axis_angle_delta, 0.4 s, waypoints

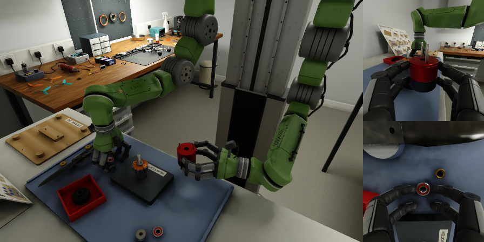R 470 -284 7, 0 0 -100, -100 -2 0, 24, tips 19 -20 130, 18 20 130, -18 20 130, -18 -19 130. L 369 -43 90, 29 -96 0, -96 -29 0, 50, tips 19 33 146, 18 -33 146, -18 -33 145, -18 33 146. Base. Camera 784 212 549, -69 -46 -56, -56 83 0

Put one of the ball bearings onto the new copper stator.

right gripper: 2.6; thumb: 0.0 -0.2 0.0; index: 0.0 0.0 0.0; middle: 0.0 -0.8 0.0; ring: 0.0 0.8 0.0
left position: 0.0 0.0 0.0; rotation: -0.05 0.13 0.99 0.3; gripper: 3.5; thumb: 0.0 -4.1 -1.8; index: 0.0 5.5 -3.0; middle: 0.0 5.4 -2.9; ring: 0.0 -5.6 -3.2
base: 0.0 0.0 0.0
